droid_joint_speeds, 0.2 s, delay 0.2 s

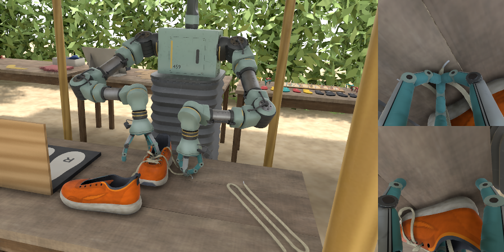R joints 57 34 -82 117 89 -101 -11, 406 -87 26, 8 15 -98, -55 83 8, 142, tips 0 -82 146, 71 41 146, -71 41 146. L joints 51 25 -70 98 95 -117 -78, 455 104 -7, -1 0 -100, 100 -5 -1, 0, tips 0 7 134, 5 -4 133, -6 -4 134. Torso joints 393. Base. Camera 1478 313 535, -93 -19 -32, -22 97 5

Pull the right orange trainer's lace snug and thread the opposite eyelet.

[0.00, 0.00, 0.00, 0.00, 0.00, 0.00, 0.00, 0.00, 0.000, 0.000, 0.000, 0.000, 0.000, 0.000, 0.000, 0.000, 0.000, 0.57, 0.00, -0.15, 0.01, 0.58, -0.12, 1.26, 1.00, 0.000, 0.000, 0.000, 0.000, 0.000, 0.000, 0.000, 0.000, 0.000, 0.000, 0.000, 0.000, 0.00]
